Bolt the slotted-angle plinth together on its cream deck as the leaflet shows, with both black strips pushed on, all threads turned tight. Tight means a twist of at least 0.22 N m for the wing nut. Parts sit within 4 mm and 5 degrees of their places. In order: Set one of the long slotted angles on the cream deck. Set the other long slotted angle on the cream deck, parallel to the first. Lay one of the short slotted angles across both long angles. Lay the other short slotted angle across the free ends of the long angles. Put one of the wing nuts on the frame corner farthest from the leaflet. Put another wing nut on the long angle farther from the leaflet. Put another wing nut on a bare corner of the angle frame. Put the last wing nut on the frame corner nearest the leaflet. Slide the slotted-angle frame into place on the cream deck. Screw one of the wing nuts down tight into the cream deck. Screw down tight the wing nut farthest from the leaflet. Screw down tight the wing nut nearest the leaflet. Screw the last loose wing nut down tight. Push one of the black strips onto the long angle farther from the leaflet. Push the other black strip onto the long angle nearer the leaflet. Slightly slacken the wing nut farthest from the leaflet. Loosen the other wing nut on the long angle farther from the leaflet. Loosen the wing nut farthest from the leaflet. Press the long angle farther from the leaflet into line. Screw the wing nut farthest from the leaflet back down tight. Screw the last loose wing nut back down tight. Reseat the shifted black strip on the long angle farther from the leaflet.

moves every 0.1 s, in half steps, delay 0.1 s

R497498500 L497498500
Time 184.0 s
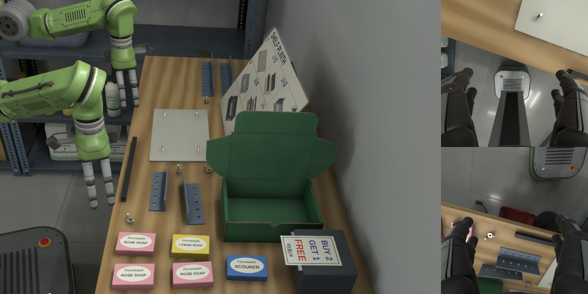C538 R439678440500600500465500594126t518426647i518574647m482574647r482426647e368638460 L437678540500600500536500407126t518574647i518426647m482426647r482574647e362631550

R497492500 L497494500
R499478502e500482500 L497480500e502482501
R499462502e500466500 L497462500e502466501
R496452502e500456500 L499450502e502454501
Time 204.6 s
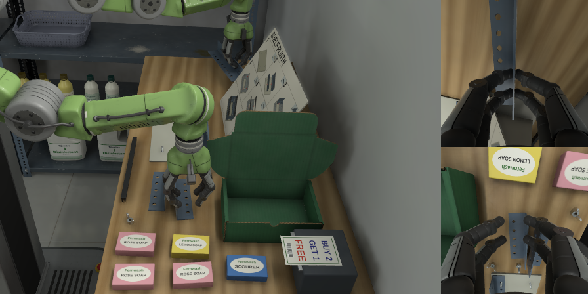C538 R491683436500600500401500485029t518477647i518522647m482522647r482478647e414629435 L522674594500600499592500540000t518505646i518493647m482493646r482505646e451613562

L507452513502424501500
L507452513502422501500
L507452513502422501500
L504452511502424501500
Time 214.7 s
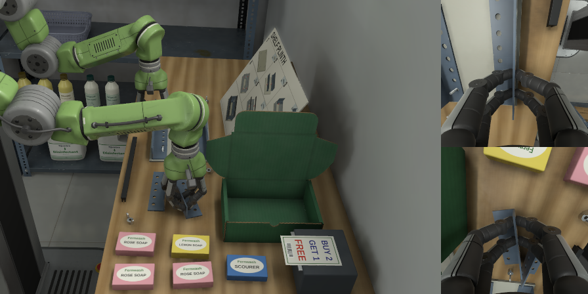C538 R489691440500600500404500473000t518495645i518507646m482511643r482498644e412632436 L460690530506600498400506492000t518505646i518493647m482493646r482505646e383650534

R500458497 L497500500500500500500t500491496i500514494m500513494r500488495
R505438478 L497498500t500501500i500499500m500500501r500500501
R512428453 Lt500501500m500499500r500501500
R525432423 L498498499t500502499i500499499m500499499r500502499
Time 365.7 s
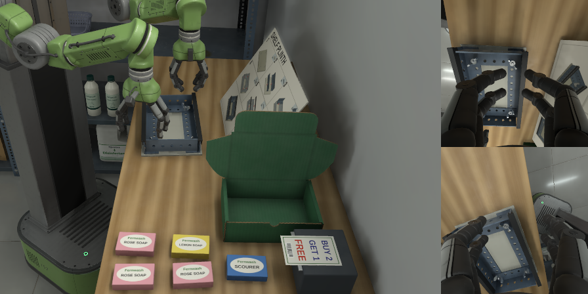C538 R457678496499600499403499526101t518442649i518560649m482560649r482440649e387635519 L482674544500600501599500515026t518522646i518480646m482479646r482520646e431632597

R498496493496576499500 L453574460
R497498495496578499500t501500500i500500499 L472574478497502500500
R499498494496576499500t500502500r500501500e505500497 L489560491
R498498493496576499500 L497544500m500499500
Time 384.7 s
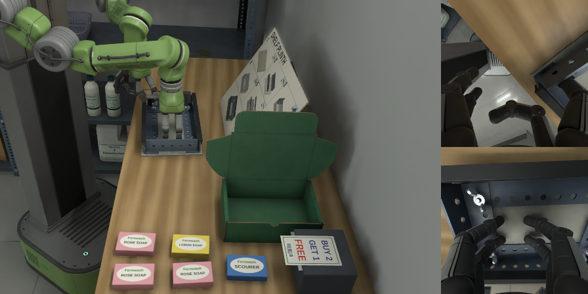C538 R475694513501600500488500599029t519477647i518522646m482524647r482476647e399638522 L442692556494600505579508439117t519568646i518435647m482435647r482478599e413636622

Rt499498501i500506503 L512494492
Rr500498502 L512484492
Rt499499501 L508478493500502500500
L510476490500510500500
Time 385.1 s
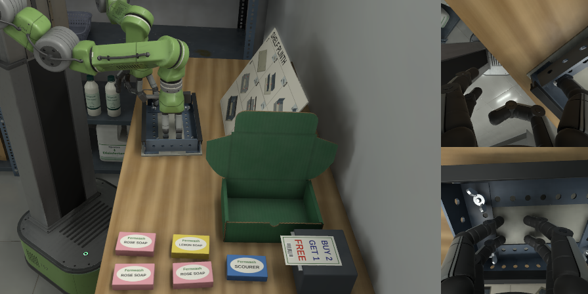C538 R475694513501600500488500599029t518477647i518522646m482524647r482476647e399638522 L443690555493600505579508439114t519565646i518435647m482435647r482478598e414636620

Rm500502501 L514478483499522502500
Ri500506502 L513486474498532503500
Rr500498501 L511496470498538503500
Rm500501501 L508502468499540502500
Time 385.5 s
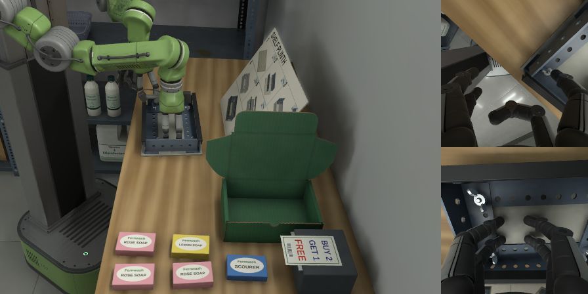C538 R475694513501600500488500599029t518477647i518522647m482524647r482477647e399638522 L445686552493600505569508428114t519565646i518435647m482435647r482478598e416634617

Ri500507503 L505504471499538502500
L500504477497528500500
Rt500499501 L496504486499516502500
Rm500500501 L493502492499508502500
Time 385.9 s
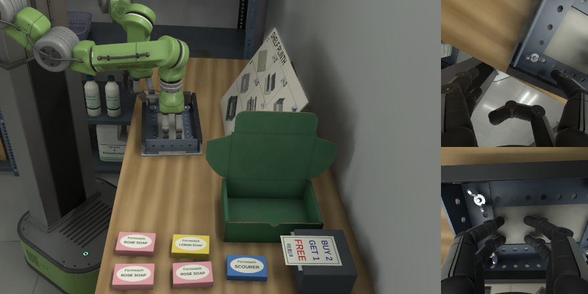C538 R475694513501600500488500599029t518477647i518523647m482524647r482477647e399638522 L445686547493600505548508413114t519565646i518435647m482435647r482478598e418633612

L494502495
Ri500507502 L494502498
Rt501499500 L497500498
L498500499
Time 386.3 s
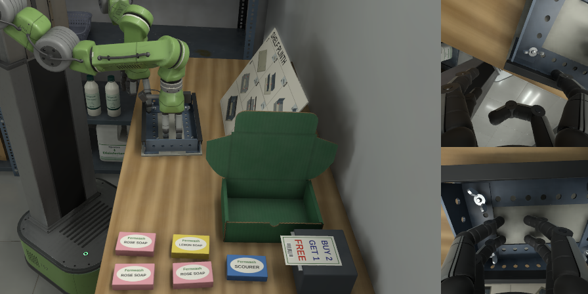C538 R475694513501600500487500599029t518477647i518522647m482524647r482477647e399638522 L444687546493600505545508411114t519565646i518435647m482435647r482478598e418634612

Rm500499500
Ri500508502
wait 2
Rm500498500 L508500499497500510500
Rr500498501 L518500499494500521500
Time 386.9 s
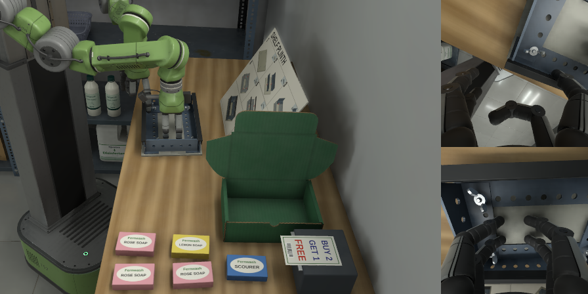C538 R475694513501600500487500599029t519477646i518523646m482524647r482477647e399638522 L443687546493600505546508411115t519566646i518435647m482435647r482478598e418634612

L523506500492500527500
Rt500499501 L521514499489500530500
L514516498489498530500
Ri500508503m500497501 L508516496492498527500
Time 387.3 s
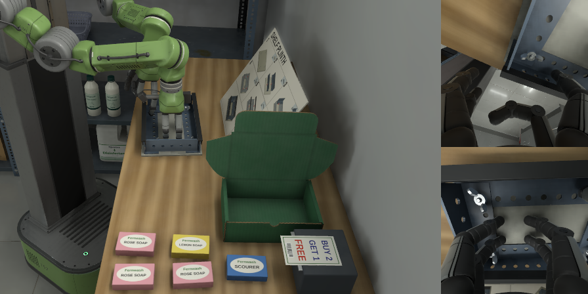C538 R475694513501600500487500599029t519477647i518523646m482524647r482477647e399638522 L447688546473596498544511411114t519565646i518435647m482435647r482478598e419634609

Rm500497501 L498512496495500516500
Rm500497501 L491508495
Rm500497500 L488504496500500503500
L490502497
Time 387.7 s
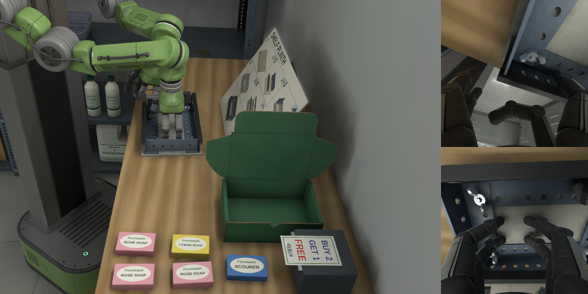C538 R475694513501600500487500599029t519477647i518522647m482524647r482477647e399638522 L445690545463593495543512411114t519565646i518435647m482435647r482478598e421635607

L492500497
Ri500509502 L494502498
Rr500498500 L496502499500500500500
Rt499499500
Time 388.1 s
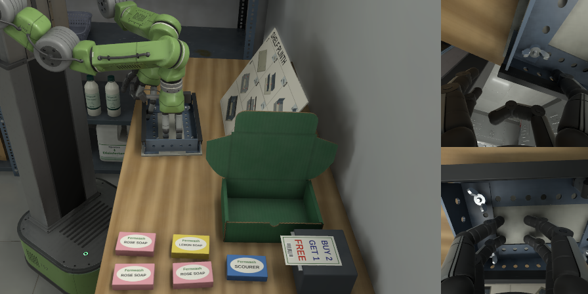C538 R475694513501600500487500599029t519477647i518523646m482523647r482477647e399638522 L444690545463593495544513411115t520566646i518435647m482435647r482478598e420635608

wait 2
Ri500509503 L497500495
Rm500498500r500499501 L494500495
Rt500499501 L492502494
Ri500510503 L491502495
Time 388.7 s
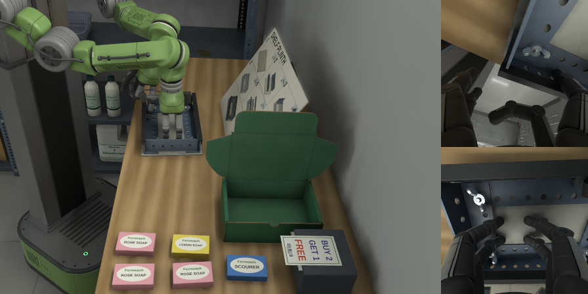C538 R475694513501600500487500599029t518477646i518523646m482523646r482476646e399638522 L443690544463593495544512411115t520566646i518435647m482435647r482478598e420635608

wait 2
Rr500499501
hold
L495502496
Rm500499500 L504502498
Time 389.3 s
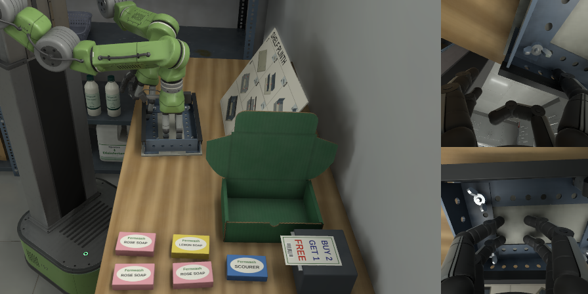C538 R475694513501600500487500599029t518477646i518523646m482522646r482477646e399638522 L443690544464593495545512412116t521567646i518435647m482435647r482478598e420636609

Rt500499501 L510500500
L510496500
Rm500499501r500499502 L506492499
Ri500510504 L504490498
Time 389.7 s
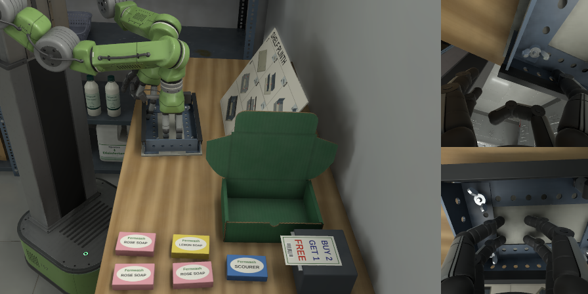C538 R475694513501600500487500599029t518478646i518523646m482522646r482477646e399638522 L444689545463593495544513411115t519566646i518435647m482435647r482478598e420635608

Rm500500501 L503490500
Ri500509503 L503490500
Rt500498501 L501492498
Rr500498501 L501494498
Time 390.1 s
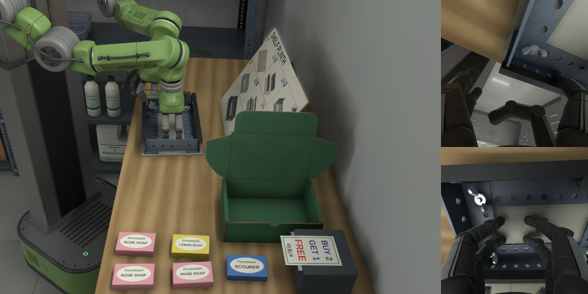C538 R475694513501600500487500599029t518478647i518523647m482522647r482478647e399638522 L444687545463593495543513411114t519565646i518435647m482435647r482478598e420634608

hold
Rt501497501i500509503m500501500
hold
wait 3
L500502500
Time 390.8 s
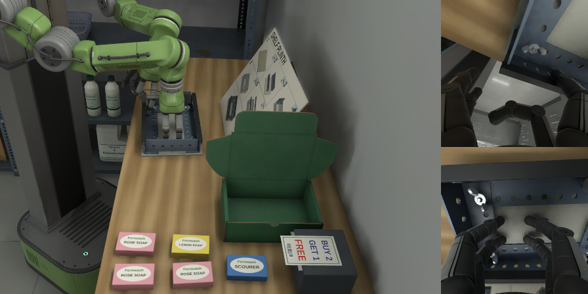C538 R475694513501600500487500599030t519477647i518523647m482522647r482478647e399638522 L444686545463593495543513411114t519565646i518435647m482435647r482478598e420634608

Rt500497500m500502500
Rr500497500
hold
hold
Rt499499501 L504502498506490492500
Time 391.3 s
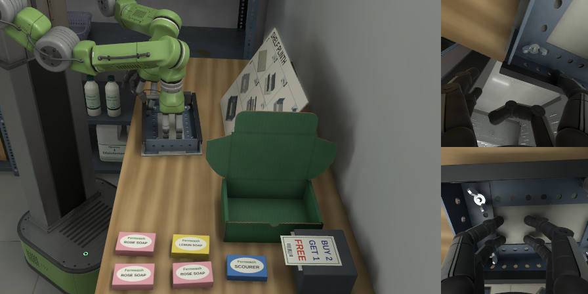C538 R475694513501600500487500599031t519476646i518523646m482523646r482477646e399638522 L444687545463593495543513411115t519566646i518435647m482435647r482478598e420634608

Rt499502500i500499501m500497500r500503500 L504502498512480484500
Rt500506499i500492498m500491498r500508498 L497506500515474481500
Rt500507498i500489497m500489497r500511497 L489510504516472480500
Rm500492498r500508498 L484512508515472478500
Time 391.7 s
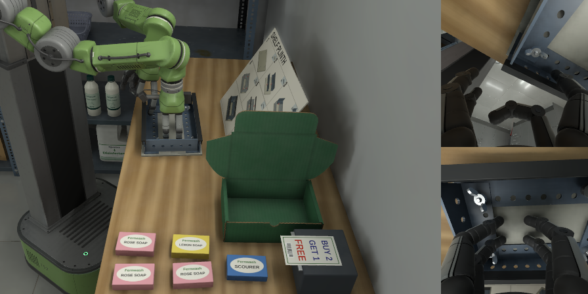C538 R475695513500600500488500599030t518477646i518522646m482520646r482479646e399638522 L444687545472596498555514418114t519565646i518435647m482435647r482478598e419635609

Rt500504500i500497500m500499500r500502500 L484512508513472477500
Rt500502501i500502501m500503501r500498501 L484512508512470479500
Rt500501502i500505502m500505502r500496502 L488512508511472480500
Rt500500502i500506502m500506502r500495502 L509508505506482487500
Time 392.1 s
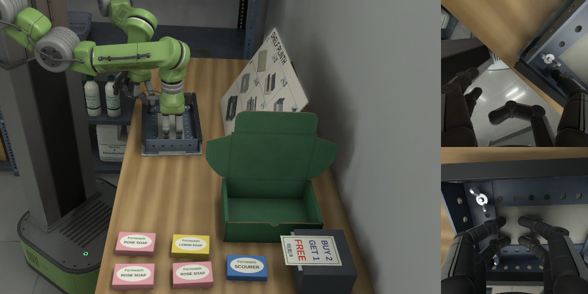C538 R475695512500600499487501599017t519480644i518513644m482513644r482486644e399638522 L442690546486599503571512430114t519565646i518435647m482435647r482478598e417637614

Rt500499502i500506502m500506502r500495502 L529502502
Rt500499501i500506502r500495501 L533500516
Rm500505502 L523500532
L505502542
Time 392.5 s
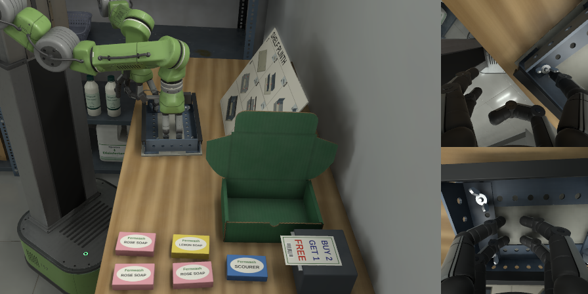C538 R475695513501600498487502599021t519479645i518516645m482516645r482483645e399638522 L445691548493600505579508439112t518564647i518435647m482435647r482478598e417637614

Rr500496501 L488500541
Rt500499501 L472500529
Rm500505501 L464500510t500497501
Ri500506502 L467502489
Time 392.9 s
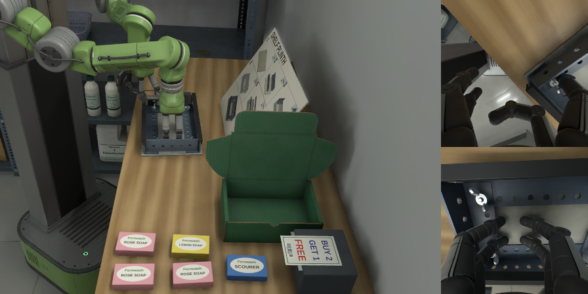C538 R475695513501600499487501599021t519479645i518516645m482516645r482482645e399638522 L443691556494600505579508439118t519569646i518435647m482435647r482478598e413636621

L477502471
Rm500505502r500497501 L492500458
Rm500504502 L508498455
Ri500505502 L524498463
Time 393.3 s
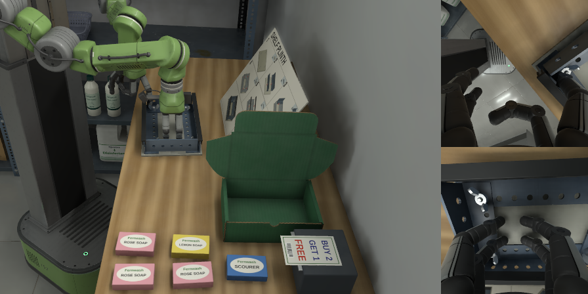C538 R475695513501600499487502599022t519478645i518516645m482518645r482481645e399638522 L438691552494600505579508440113t519564647i518435647m482435647r482478598e416637620

Rr500498501 L537498479
Re493510499 L540500501e502490488
L533500523
L516500538
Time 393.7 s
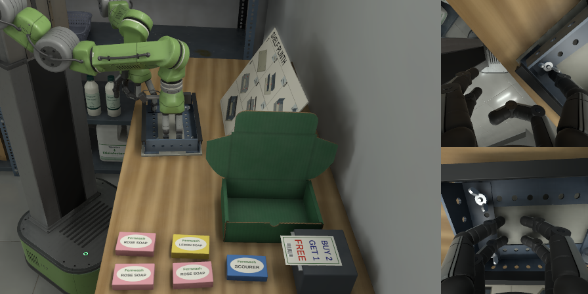C538 R475695513501600499487501599022t519478645i518517645m482518645r482481645e399638522 L443691547493600505579508439111t518562647i518435647m482435647r482478598e417637614

Rr500497501 L499500543
L483500538
L470502525
L465502503
